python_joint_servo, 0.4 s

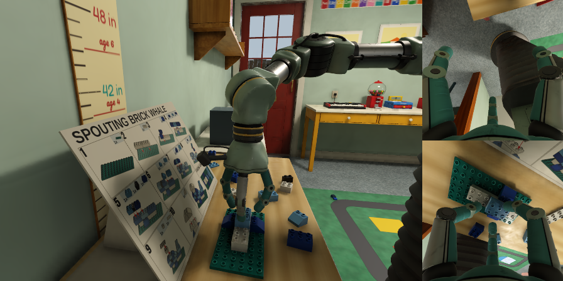R joints 93 13 -113 67 -100 80 -45, 600 -72 68, 1 4 -100, -29 -95 -5, 46, tips 0 -31 146, 27 15 147, -27 16 147. L joints 106 31 -71 124 -111 130 -33, 345 113 325, 0 0 -100, 10 -100 0, 142, tips 0 82 147, 71 -41 147, -71 -41 147. Torso joints 323. Base. Camera 675 350 334, -1 -96 -27, -100 1 0
right.servo_j([1.619, 0.223, -1.974, 1.161, -1.747, 1.403, -0.784])
right.gripper.move(0.046)
right.move_thumb(0.000, -0.031, 0.146)
right.move_index(0.027, 0.015, 0.147)
right.move_middle(-0.027, 0.016, 0.147)
left.servo_j([1.842, 0.541, -1.241, 2.170, -1.931, 2.276, -0.573])
left.gripper.move(0.142)
left.move_thumb(0.000, 0.082, 0.147)
left.move_index(0.071, -0.041, 0.147)
left.move_middle(-0.071, -0.041, 0.147)
torso.move(0.323)
base.move(0.000, 0.000, 0.000)

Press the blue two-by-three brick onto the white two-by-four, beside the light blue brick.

right.servo_j([1.661, 0.264, -1.951, 1.372, -1.820, 1.437, -0.030])
right.move_index(0.026, 0.015, 0.147)
